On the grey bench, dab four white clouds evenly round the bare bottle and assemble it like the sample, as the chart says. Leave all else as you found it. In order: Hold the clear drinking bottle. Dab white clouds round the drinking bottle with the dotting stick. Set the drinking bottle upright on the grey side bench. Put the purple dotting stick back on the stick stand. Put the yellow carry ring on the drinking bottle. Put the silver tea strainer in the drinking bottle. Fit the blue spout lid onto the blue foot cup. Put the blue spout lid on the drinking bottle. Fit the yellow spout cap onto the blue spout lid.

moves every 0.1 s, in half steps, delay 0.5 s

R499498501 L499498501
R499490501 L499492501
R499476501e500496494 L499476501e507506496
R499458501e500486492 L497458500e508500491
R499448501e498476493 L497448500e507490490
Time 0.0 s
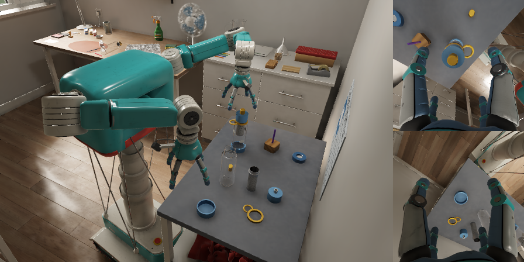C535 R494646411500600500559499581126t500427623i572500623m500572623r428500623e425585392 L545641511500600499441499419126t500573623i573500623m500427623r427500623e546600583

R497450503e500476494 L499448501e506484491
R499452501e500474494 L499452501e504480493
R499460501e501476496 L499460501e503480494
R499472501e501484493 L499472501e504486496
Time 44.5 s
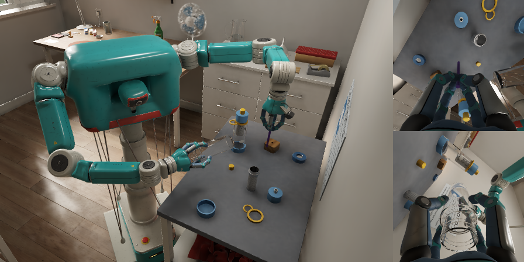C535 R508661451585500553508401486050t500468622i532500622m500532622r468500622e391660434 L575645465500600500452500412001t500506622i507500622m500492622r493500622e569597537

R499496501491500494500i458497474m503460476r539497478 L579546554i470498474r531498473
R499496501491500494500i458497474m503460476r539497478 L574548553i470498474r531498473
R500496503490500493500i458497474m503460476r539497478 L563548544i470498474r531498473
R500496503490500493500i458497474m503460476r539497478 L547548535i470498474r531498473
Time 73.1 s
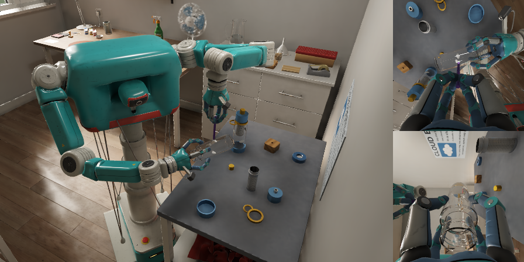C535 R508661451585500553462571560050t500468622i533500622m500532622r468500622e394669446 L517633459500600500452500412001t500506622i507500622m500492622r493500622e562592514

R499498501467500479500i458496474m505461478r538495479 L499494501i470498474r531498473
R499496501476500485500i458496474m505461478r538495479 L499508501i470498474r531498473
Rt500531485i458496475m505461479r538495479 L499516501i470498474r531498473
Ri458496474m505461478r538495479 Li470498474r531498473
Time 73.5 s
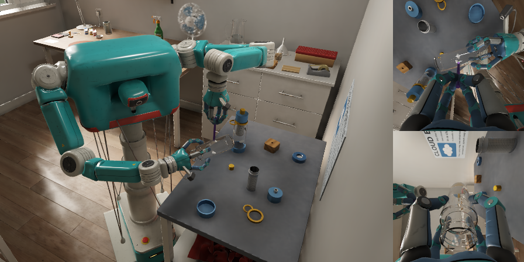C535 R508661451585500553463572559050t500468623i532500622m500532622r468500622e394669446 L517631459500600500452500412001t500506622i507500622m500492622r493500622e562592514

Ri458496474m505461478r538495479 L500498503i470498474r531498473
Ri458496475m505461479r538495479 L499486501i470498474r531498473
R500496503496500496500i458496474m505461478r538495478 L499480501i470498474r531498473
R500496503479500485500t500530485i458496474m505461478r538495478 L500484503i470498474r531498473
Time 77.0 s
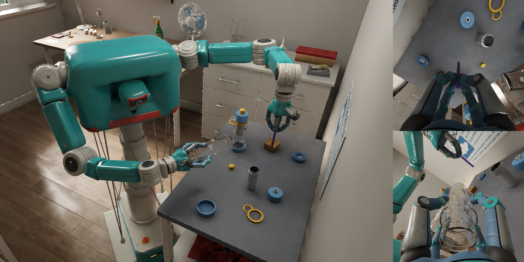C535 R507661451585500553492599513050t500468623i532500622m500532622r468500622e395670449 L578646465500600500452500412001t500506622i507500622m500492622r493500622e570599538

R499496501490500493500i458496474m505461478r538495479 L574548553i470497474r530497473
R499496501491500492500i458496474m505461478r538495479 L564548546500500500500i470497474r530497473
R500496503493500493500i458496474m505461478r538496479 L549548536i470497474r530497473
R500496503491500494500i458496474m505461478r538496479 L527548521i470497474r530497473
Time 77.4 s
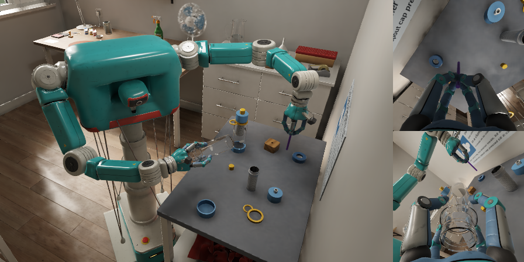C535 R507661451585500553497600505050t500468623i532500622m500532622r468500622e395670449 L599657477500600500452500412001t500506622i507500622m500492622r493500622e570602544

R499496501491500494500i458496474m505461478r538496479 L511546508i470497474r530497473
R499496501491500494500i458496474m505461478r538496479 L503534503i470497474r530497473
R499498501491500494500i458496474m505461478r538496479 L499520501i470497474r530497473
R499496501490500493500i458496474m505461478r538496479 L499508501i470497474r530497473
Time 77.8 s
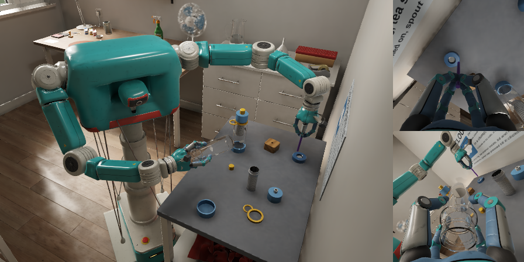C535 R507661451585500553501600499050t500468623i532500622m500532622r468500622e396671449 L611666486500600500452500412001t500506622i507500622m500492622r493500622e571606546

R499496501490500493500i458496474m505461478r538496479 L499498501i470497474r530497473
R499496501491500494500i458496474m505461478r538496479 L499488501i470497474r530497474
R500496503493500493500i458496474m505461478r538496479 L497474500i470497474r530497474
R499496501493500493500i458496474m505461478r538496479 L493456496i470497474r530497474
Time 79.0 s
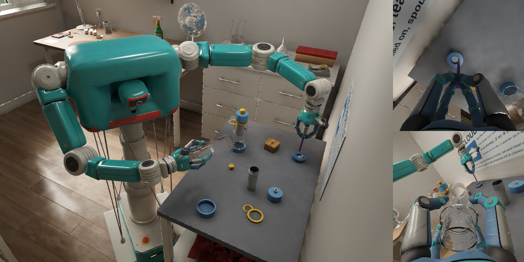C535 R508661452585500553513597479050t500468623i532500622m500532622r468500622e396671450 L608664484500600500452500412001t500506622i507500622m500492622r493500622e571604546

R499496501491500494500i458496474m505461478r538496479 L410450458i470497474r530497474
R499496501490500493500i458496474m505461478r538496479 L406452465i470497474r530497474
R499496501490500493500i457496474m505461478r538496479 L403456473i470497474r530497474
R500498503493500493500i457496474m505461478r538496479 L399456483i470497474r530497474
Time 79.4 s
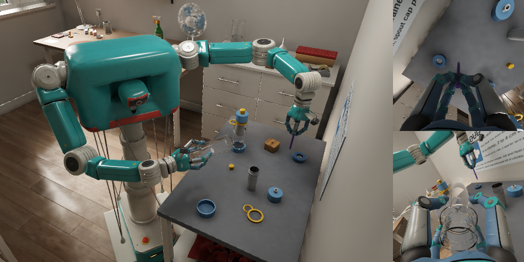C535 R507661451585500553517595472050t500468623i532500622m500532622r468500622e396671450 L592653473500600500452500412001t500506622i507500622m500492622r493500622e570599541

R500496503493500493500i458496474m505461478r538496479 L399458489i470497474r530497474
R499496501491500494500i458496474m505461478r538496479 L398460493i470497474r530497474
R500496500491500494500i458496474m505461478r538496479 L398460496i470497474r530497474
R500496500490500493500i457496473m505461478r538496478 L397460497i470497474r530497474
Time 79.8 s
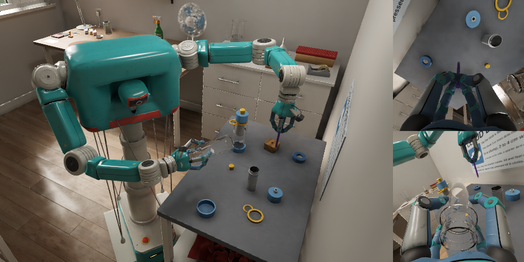C535 R507661451585500553521591465050t500468623i532500622m500532622r468500622e396671450 L570642463500600500452500412001t500506622i507500622m500492622r493500622e569597535

R499496501490500493500i457496473m505461478r538496478 L397462497i470497474r530497474e484476459
R499496501491500494500i458496474m505461478r538496479 L398464496i470497474r530497474e481478454
R499498501493500496500i458496474m505461478r538496479 L404470496i470497474r530497474e479484452
R499496501496500496500i458496474m505461478r538496479 L418488498500500500500i470497474r530497474
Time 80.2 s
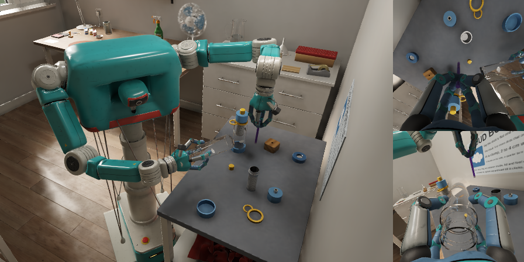C535 R508661451585500553525588460050t500468623i532500622m500532622r468500622e396671450 L548634461500600500452500412001t500506622i507500622m500492622r493500622e568594529

Ri457496473m505461478r538496478 L439506499i470497474r530497474
Ri457496473m505461478r538496478 L465516499i470497474r530497474
Ri458496474m505461478r538496479 L483520500i470497474r530497474
Rt500530485i458496474m505461478r538496478 L494522503i470497474r530497474
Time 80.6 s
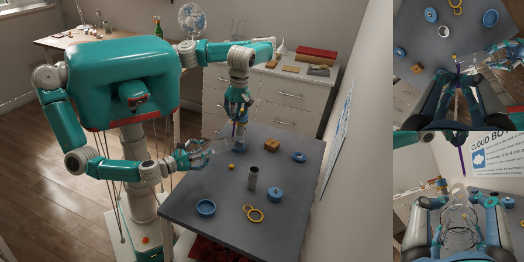C535 R508661451585500553528585455050t500468623i532500622m500532622r468500622e396671450 L529627460500600500452500412001t500506622i507500622m500492622r493500622e564589520

Ri458496474m505461478r538496479 L497520503i470497474r530497474
Ri457496474m505461479r538496479 L499510501i470497474r530497474
Rt500531484i457496473m505461478r538496478 Li470497474r530497474
Ri457496473m505461478r538496478 L500488500i470497474r530497474
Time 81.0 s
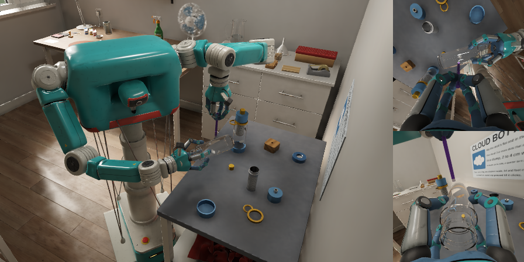C535 R507661451585500553529584454050t500468623i532500622m500532622r468500622e396671450 L517630459500600500452500412001t500506622i507500622m500492622r493500622e562590515

R500496503496500496500t500531485i458496474m505461479r538496479 L500480503i470497474r530497474
R499496501480500486500t500530485i458496474m505461478r538496478 L501484504i470497474r530497474
R499498501466500478500i458496474m505461479r538496479 L503494503i470497474r530497474
R499498501476500485500i457496473m505461478r538496478 L503508503i470497474r530497474
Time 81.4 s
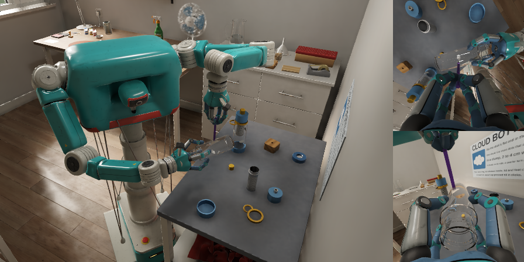C535 R507661451585500553529584454050t500468622i532500622m500532622r468500622e396671450 L517633459500600500452500412001t500506622i507500622m500492622r493500622e562592515

R499498501491500494500i457496473m505461478r538496478 L500514503i470497474r530497474
R499496501i458496474m505461478r538496479 L499510504i470497474r530497474
Ri458496474m505461478r538496479 L499500501i470497474r530497474
Rt500531485i457496474m505461479r538496479 L499488501i470497474r530497474
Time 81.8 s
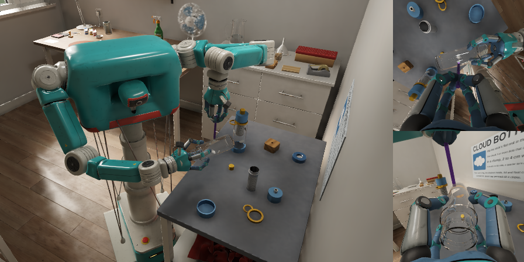C535 R507661451585500553534577446050t500468622i532500622m500532622r468500622e396671451 L518630460500600500452500412001t500506622i507500622m500492622r493500622e562591515

R500494503496500496500i457496473m505461478r538496479 L499480501i470497474r530497474
R500496503479500485500t500530485i457496473m505461478r538496478 L499482501i470497474r530497474
R499496501466500478500i458496474m505461478r538496478 L499494501i470497474r530497474
R499498501476500485500i458496474m505461478r538496478 L499508501i470497475r530497474
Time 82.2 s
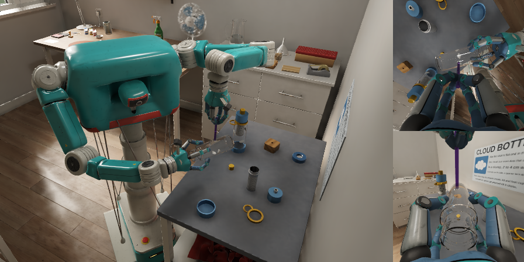C535 R507662451585500553538571440050t500468622i532500622m500532622r468500622e396671451 L518633460500600500452500412001t500506622i507500622m500492622r493500622e562592515

Ri458496474m505461478r538496479 L499516501i470497475r530497474
Ri457496473m505461478r538496478 L500510503i470497474r530497474
Ri457496473m505461478r538496478 Li470497474r530497474
Ri457496473m505461478r538496479 L499498501i470497474r530497474
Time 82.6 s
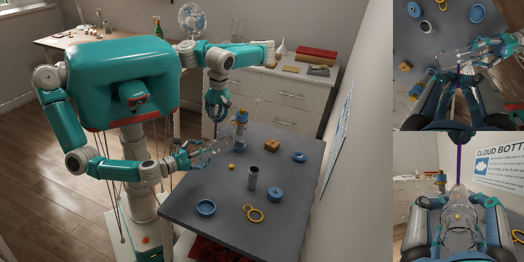C535 R508661451585500553542561433050t500468622i532500622m500532622r468500622e396671451 L518630460500600500452500412001t500506622i507500622m500492622r493500622e562591515

Ri458496474m505461478r538496479 Li470497474r530497474
Ri457496474m505461479r538496479 Li470497474r530497474
Ri457496473m505461478r538496479 Li470497474r530497474
Rt500531485i457496473m505461478r538496479 L499496501i470497474r530497474
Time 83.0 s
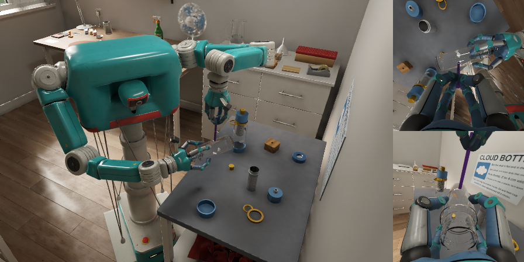C535 R507662451585500553544555429050t500468622i532500622m500532622r468500622e396671451 L518633460500600500452500412001t500506622i507500622m500492622r493500622e562592515

Ri457496473m505461478r538496479 L499486501i470497474r530497474
Rt500530485i458496473m505461478r538496478 L501474501i470497474r530497474
Ri458496474m505461478r538496478 L511466503i470497474r530497474
Ri458496474m505461478r538496479 L524466504i470497474r530497474
Ri457496473m505461478r538496478 L548480505i470497474r530497474
Ri457496473m505461478r538496478 L569498506i470497474r530497474
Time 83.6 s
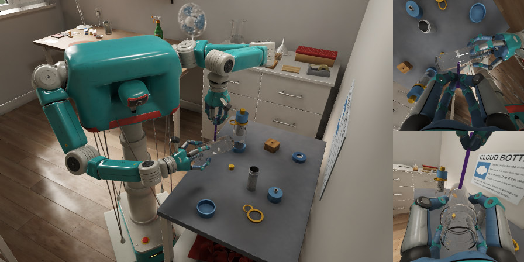C535 R508661451585500553544555429050t500468623i532500622m500532622r468500622e396671451 L518632460500600500452500412001t500506622i507500622m500492622r493500622e562592515

R499496501503500500500i458496474m505461478r538496479 L588516507i470497474r530497474
Ri458496474m505461478r538496478 L596528507i470497474r530497474
R499496501501500501500i457496473m505461478r538496478 L601534506i470497474r530497474
R500496503501500501500i457496473m505461478r538496478 L601534506i470497474r530497474
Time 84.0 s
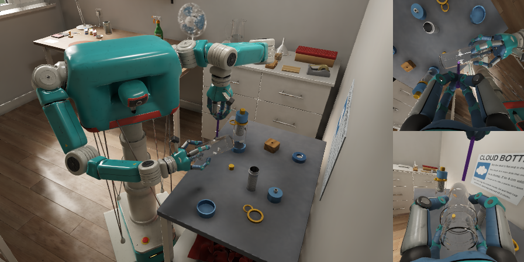C535 R507661451585500553545555429050t500468622i532500622m500532622r468500622e396671451 L523626460500600500452500412001t500506622i507500622m500492622r493500622e563590518

R500496503501500501500i458496474m505461478r538496479 L599534507i470497474r530497474
R499498501503500500500i458496474m505461478r538496478 L598534508i470497474r530497474
R499498501503500500500i457496473m505461478r538496478 L598536511i470497474r530497474
Ri457496473m505461478r538496478 L596538516i470497474r530497474
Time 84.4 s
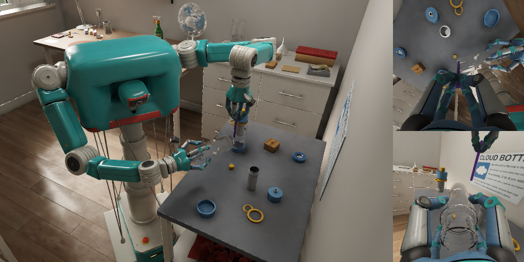C535 R507661451585500553544556430050t500468622i532500622m500532622r468500622e396671451 L541631461500600500452500412001t500506622i507500622m500492622r493500622e567593528

R499496501501500501500i458496474m505461478r538496479 L594538524i470497474r530497474
Ri458496474m505461478r538496478 L591540533i470497474r530497474e505508527
R499496501503500500500i457496473m505461478r538496478 L587542540i470497474r530497474
R500496503503500500500i457496473m505461478r538496478 L583542547i470497474r530497474
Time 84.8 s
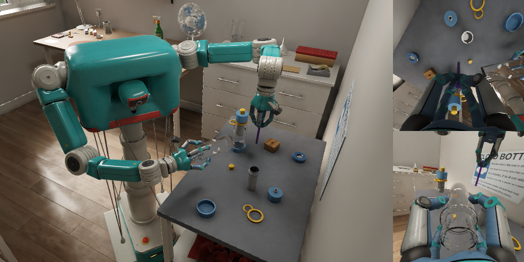C535 R507661451585500553544558431050t500468622i532500622m500532622r468500622e396671451 L565640462500600500452500412001t500506622i507500622m500492622r493500622e569597534

Ri458496474m505461478r538496479 L580544553i470497474r530497474
R499496501501500501500i458496474m505461478r538496478 L579544554i470497474r530497474
Ri458496473m505461478r538496478 L576546554i470497474r530497474
R500496500503500500500i457496473m505461478r538496478 L573546551i470497474r530497474
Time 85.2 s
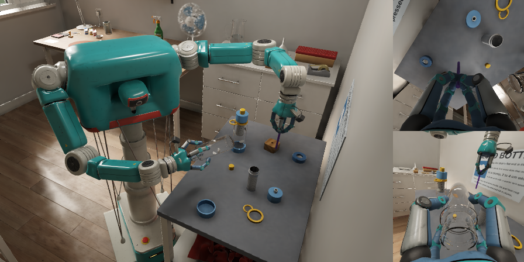C535 R507661451585500553543559431050t500468622i532500622m500532622r468500622e396671451 L583648468500600500452500412001t500506622i507500622m500492622r493500622e570599540

R500496500503500500500i457496473m505461478r538496478 L563548544i470497474r530497474
R499496501i458496474m505461478r538496478 L549548533500500500500i470497474r530497474
R499496501501500501500i458496474m505461478r538496478 L529548522i470497474r530497474
Ri458496474m505461478r538496479 L511546511i470497474r530497474
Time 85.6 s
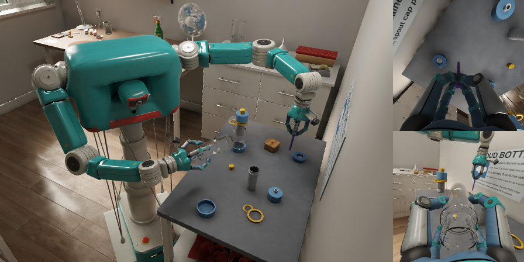C535 R507661451585500553542560432050t500468622i532500622m500532622r468500622e396671451 L601658478500600500452500412001t500506622i507500622m500492622r493500622e571602545

R499496501503500500500i457496473m505461478r538496478 L503534503i470497474r530497474
R499498501503500500500i457496473m505461478r538496478 L500520500i470497474r530497474
R499498501503500500500i458496474m505461478r538496478 L497508500i470497474r530497474
R499496501501500501500i458496474m505461478r538496478 L499498501i470497475r530497475
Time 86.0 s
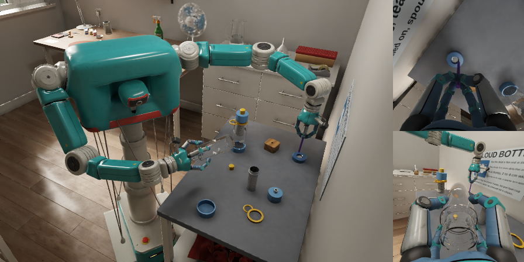C535 R508661451585500553542562433050t500468622i532500622m500532622r468500622e396671451 L614671487500600500452500412001t500506622i507500622m500492622r493500622e571607545

R500496503501500501500i458496474m505461478r538496479 L500488503i470497475r530497475
R500496503503500500500i457496473m505461478r538496478 L497474500i470497474r530497474
R499496501503500500500i457496473m505461478r538496478 L491454494i470497474r530497474
Ri458496474m505461478r538496478 L481444490i470497474r530497474
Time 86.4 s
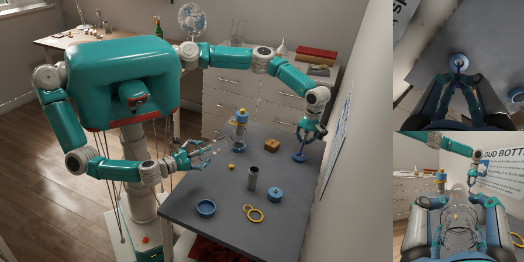C535 R508661451585500553541563434050t500468622i532500622m500532622r468500622e396671451 L614676487500600500452500412001t500506622i507500622m500492622r493500622e571610544

R499496501501500501500i458496474m505461478r538496478 L463440478i470497474r530497474
Ri458496474m505461478r538496479 L443442464i470497474r530497474
R499496501503500500500i457496473m505461478r538496478 L429442453i470497474r530497474
R499498501503500500500i457496473m505461478r538496478e503502508 L421444449i470497474r530497474
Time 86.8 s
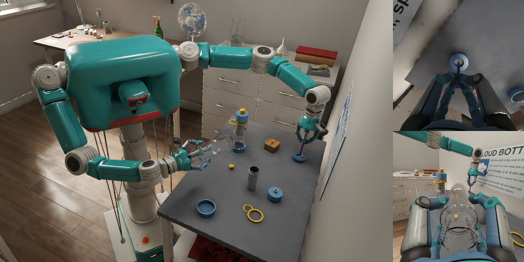C535 R508661451585500553541564435050t500468622i532500622m500532622r468500622e396671451 L614673487500600500452500412001t500506622i507500622m500492622r493500622e571608545

Ri458496474m505461478r538496478e503502508 L417448447i470497474r530497474
R499496501501500501500i458496474m505461478r538496478 L416448449i470497474r530497474
Ri458496474m505461478r538496479 L414450453i470497474r530497474
R499496501503500500500i457496473m505461478r538496478 L412452456i470497474r530497474
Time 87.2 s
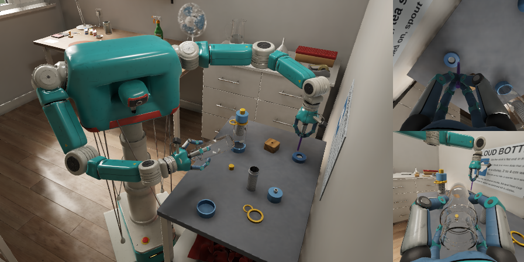C535 R508661451585500553540565436050t500468622i532500622m500532622r468500622e396671451 L603660480500600500452500412001t500506622i507500622m500492622r493500622e571603545

R500496503503500500500i457496473m505461478r538496478 L408454466i470497474r530497474
R500496503501500501500i458496474m505461478r538496478 L403454473i470497474r530497474e494482475
R499496501501500501500i458496474m505461478r538496478 L399456483i470497474r530497474e494480477
R499496501503500500500i458496474m505461478r538496478 L397458489i470497474r530497474e493480476
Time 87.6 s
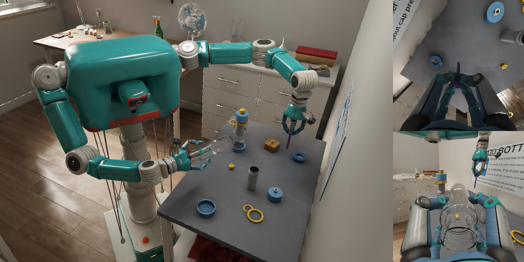C535 R507661451585500553540567437050t500468622i532500622m500532622r468500622e396671451 L587650470500600500452500412001t500506622i507500622m500492622r493500622e570599540

R499496501503500500500i457496473m505461478r538496478 L398460493i470497474r530497474
R499496501501500501500i457496473m505461478r538496478 L398462496i470497474r530497474
R499496501501500501500i458496474m505461478r538496478 L395460496i470497474r530497474
Ri458496474m505461478r538496478 L395460496i470497474r530497474
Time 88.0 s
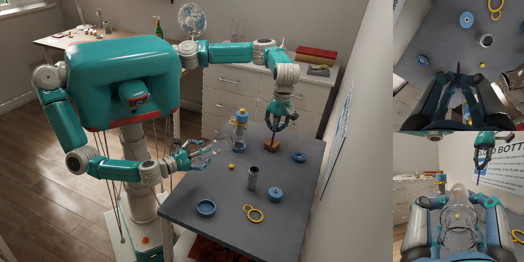C535 R508661451585500553539568438050t500468622i532500622m500532622r468500622e396671451 L567641462500600500452500412001t500506622i507500622m500492622r493500622e569596534

R499496501503500500500i458496474m505461478r538496478 L398464496i470497474r530497474
Ri457496473m505461478r538496478 L404472496i470497474r530497474
Ri457496473m505461478r538496478 L419488497i470497474r530497474
Ri458496474m505461478r538496478 L438504498i470497474r530497474
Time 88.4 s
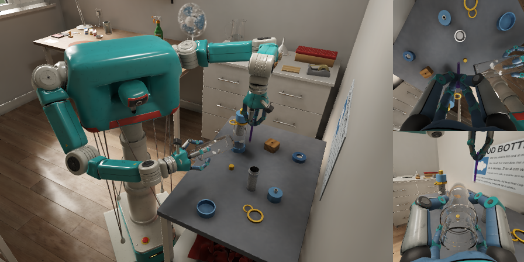C535 R508661451585500553538569439050t500468622i532500622m500532622r468500622e396671451 L542632460500600500452500412001t500506622i507500622m500492622r493500622e567592527

R500498503i458496474m505461478r538496478 L463516501i470497474r530497474
Ri458496474m505461478r538496478 L482520502i470497474r530497474
Ri457496473m505461478r538496478 L494522503i470497474r530497474
Ri457496473m505461478r538496478 L499520501i470497474r530497474
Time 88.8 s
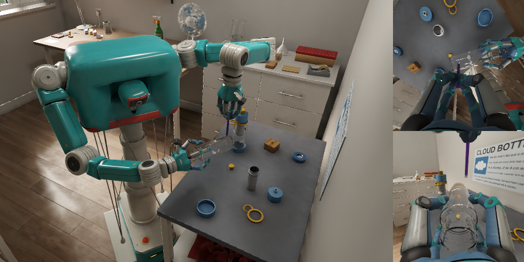C535 R507661451585500553538570440050t500468622i532500622m500532622r468500622e396671451 L524626459500600500452500412001t500506622i507500622m500492622r493500622e562590517

Ri458496474m505461478r538496478 L500512500i470497474r530497474
Ri458496474m505461478r538496478 L499500501i470497474r530497474
Rt500531484i457496473m505461478r538496478 L499488501i470497474r530497474
R499494501497500497500i457496473m505461478r538496478 L500480503t500481485i470497474r530497474
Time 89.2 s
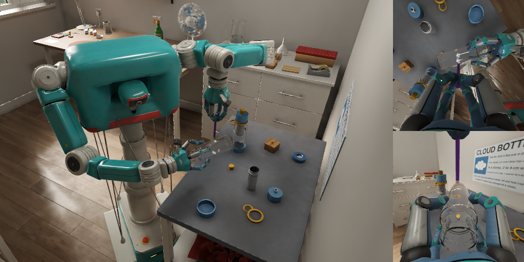C535 R508661451585500553538570440050t500468622i532500622m500532622r468500622e396671451 L517631459500600500452500412001t500506622i507500622m500492622r493500622e562592514

R499496501480500486500t500530485i458496474m505461478r538496478 L500482503499500499500i470497474r530497474
R499496501466500478500i458496474m505461478r538496478 L499494501i470497475r530497475
R499498501476500485500i458496473m505461478r538496478 L499508501t500481486i470497475r530497475
R499496501491500494500i457496473m505461478r538496478 L499516501i470497475r530497475
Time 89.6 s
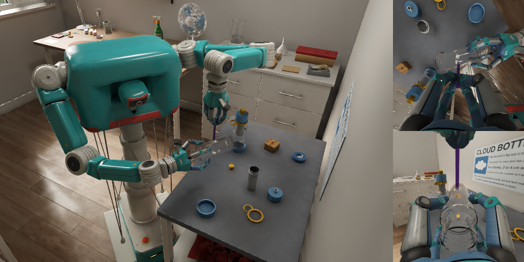C535 R508662451585500553538570440050t500468622i532500622m500532622r468500622e396671451 L517632459500600501452500412001t500506622i507500622m500492622r493500622e562592514

Ri457496473m505461478r538496478 L500510503i470497475r530497475
Ri458496474m505461478r538496478 L499500501i470497475r530497475
Rt500531485i457496474m505461479r538496479 L499488501i470497475r530497475
R500496503496500496500i457496473m505461478r538496478 L499480501i470497474r530497474
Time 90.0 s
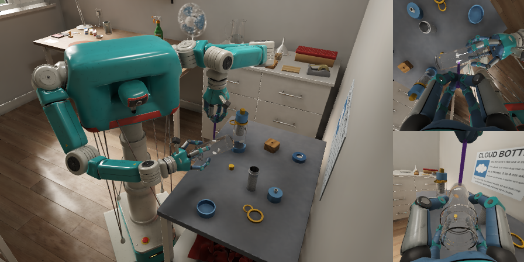C535 R507661451585500553544556430050t500468622i532500622m500532622r468500622e397671451 L517630459500600500452500412001t500506621i507500622m500492622r493500622e562592514

R500496503479500485500t500530485i457496473m505461478r538496478 L501482504i470497474r530497474
R499496501466500478500i458496474m505461478r538496478 L503494506i470497474r530497474
R500498500476500485500i458496474m505461478r538496478 L501508504i470497475r530497475
Ri457496473m505461478r538496478 L499516501i470497475r530497475
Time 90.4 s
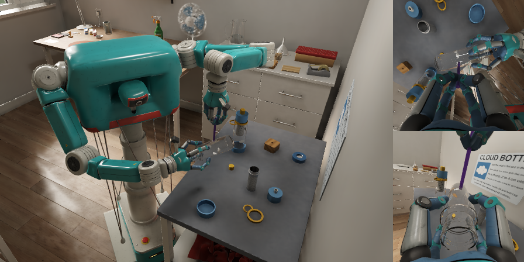C535 R507661451585500553544554429050t500468622i532500622m500532622r468500622e396671451 L517632459500600500452500412001t500506621i507500622m500492622r493500622e562592514

R499496501i457496473m505461478r538496478 L499512501i470497474r530497474
Ri458496473m505461478r538496478 Li470497474r530497474
Ri457496473m505461478r538496478 Li470497475r530497475
Ri457496473m505461478r538496478 Li470497475r530497475
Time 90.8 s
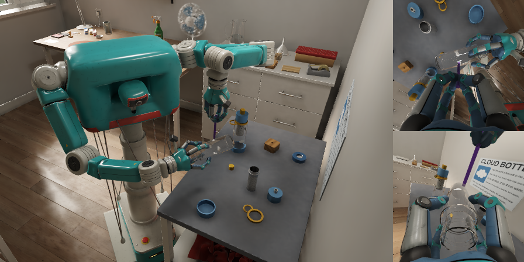C535 R507661451585500553549537421050t500468622i532500622m500532622r468500622e397671452 L517630459500600500452500412001t500506621i507500622m500492622r493500622e562592515

Ri457496473m505461478r538496478 Li470497475r530497475
Ri457496473m505461478r538496478 Li470497475r530497475
Ri457496473m505461478r538496478 L499496501i470497475r530497475
Ri457496473m505461478r538496478 L499486501i470497475r530497475
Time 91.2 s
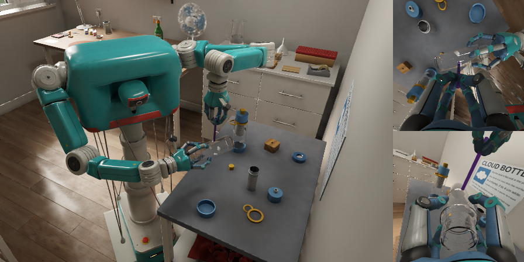C535 R507662451585500553549536421050t500468622i532500622m500532622r468500622e397671452 L517633459500600500452500412001t500506621i507500622m500492622r493500622e562593515

Ri457496473m505461478r538496478 L501476501i470497475r530497475
Ri458496474m505461478r538496478 L509470503i470497475r530497475
R497496500i458496474m505461478r538496478 L520474508i470497475r530497475
R487498496499500501500i457496473m505461478r538496478 L540488514i470497474r530497474
R472498489497500503500i457496473m505461478r538496478 L564506517i470497474r530497474
R447498477494500509500i458496474m505461478r538496478 L581524523i470497475r530497475
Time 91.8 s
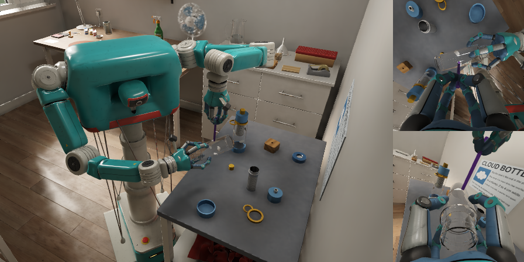C535 R508661451585500553550536421050t500468622i532500622m500532622r468500622e397671451 L517631459500600500452500412001t500506621i507500622m500492622r493500622e562592515

R426496464490500516500i458496474m505461478r538496478e436502466 L588532524i470497475r530497475
R409496456485500524500i457496473m505461478r538496478e423492453 L592536525501500499500i470497474r530497474
R400494453481500531500i457496473m505461478r538496478e417478442 L592538525i470497474r530497474
R399492452478500537500i457496473m505461478r538496478e418464435 L590540528501500499500i470497474r530497474
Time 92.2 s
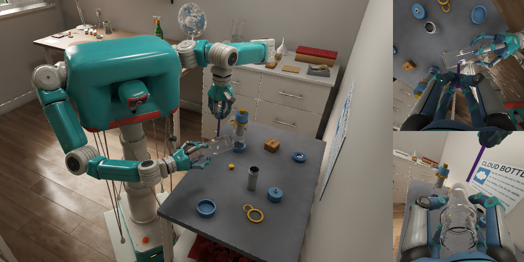C535 R506661451585501553549536421050t500468622i532500622m500532622r468500622e394672450 L524628461500600500452500412001t500506621i507500622m500492622r493500622e564591521

R399492452475500540500i458496474m505461478r538496478e425454436 L587540534i470497475r530497475
R403494453474500541500i458496474m505461478r538496478 L581540540i470497474r530497474
R406494456474500541500i457496473m505461478r538496478 L571538547501500499500i470497474r530497474
R410494458472500543500i457496473m505461478r538496478 L567540557i470497474r530497474
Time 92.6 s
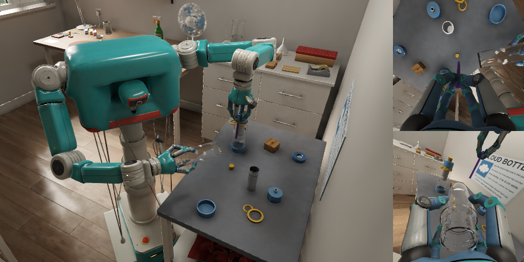C535 R487661441583522552543535417050t500468622i532500622m500532622r468500622e379670440 L546637466500600501452501412001t500506621i507500622m500492622r493500622e569594534

R412494459472500543500i457496473m505461478r538496478 L565542566i470497474r530497474
R413494460474500544500i458496474m504461478r538496478 L560542573500500497500i470497474r530497474
R413494460474498544500i458496474m504461478r538496478 L556542574i470497474r530497474
R410494458474498544500i457496473m504461478r538496478e471442475 L553542574i470497474r530497474
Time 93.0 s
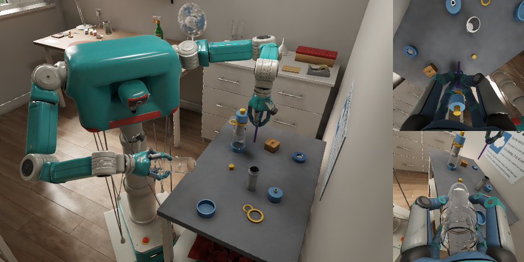C535 R465662431571555544532530410050t500468622i532500622m500532622r468500622e363659427 L563646475501600501452502412001t500506621i507500622m500492622r493500622e570596546

R407494455474500541500i457496473m505461478r538496478 L551538569t500482487i470497474r530497474
R405496455474500541500i458496474m504461478r538496478 L543530559i470497474m500530474r530497474
R402496455475500540500i458496474m504461478r538496478 L532524548i470497474r530497474
R403496453479500536500i458496474m505461478r538496478e452434492 L522516532i470497474r530497474
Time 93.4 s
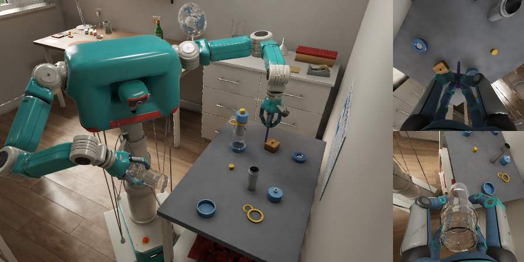C535 R448662422551580531524521405050t500468622i532500622m500532622r468500622e355644418 L575654487502600502452503412001t500506621i507500622m500492622r493500622e569595560

R406496456482500530500i457496473m505461478r538496478e446434498 L513508518i470497475m500530475r530497475
R419496463485500521500i458496474m505461478r538496478e452440504 L506502508i470497475r530497475
R436496471492500514500i458496474m505461478r538496478e459456508 Li470497474r530497474
R456496479496500507500i458496474m505461478r538496478 Li470497474r530497474
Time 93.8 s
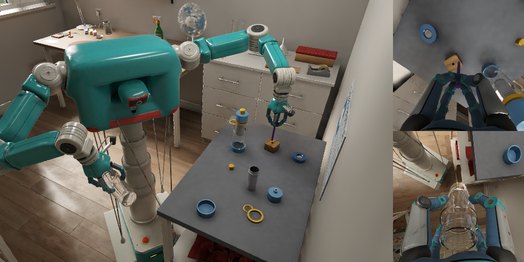C535 R428662412523596513520509402050t500468622i532500622m500532622r468500622e347633415 L586662501503600502452503412001t500506621i507500622m500492622r493500622e567592569

R473496488497500506500i458496474m505461478r538496478 Li470497474r530497474
Ri458496474m505461478r538496478 Li470497474r530497474
Ri458496474m505461478r538496478 L499498501501500501500i470497474r530497474
Ri458496474m505461478r538496478 Li470497474r530497474
